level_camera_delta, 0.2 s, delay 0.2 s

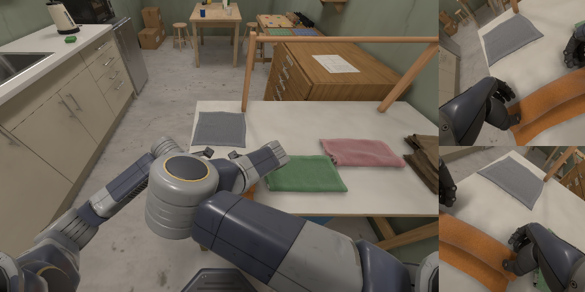R 100 589 355, -15 96 -23, 0 23 97, 36, tips 15 21 125, 21 72 125, 4 73 125, -13 73 122, -28 75 109. L -87 574 356, 16 96 -23, 0 -23 -97, 35, tips 15 -22 124, 21 -72 125, 4 -72 126, -13 -73 121, -28 -75 109. Base. Head 0 48. Camera 1415, 0 74 67, 100 0 0

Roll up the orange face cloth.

R500500500500500500499t500500500i500500500m500500500r500500500l500500500 L500515500500500500501t500500500i500500500m500500500r500500500l500500500 B500500500 E500500
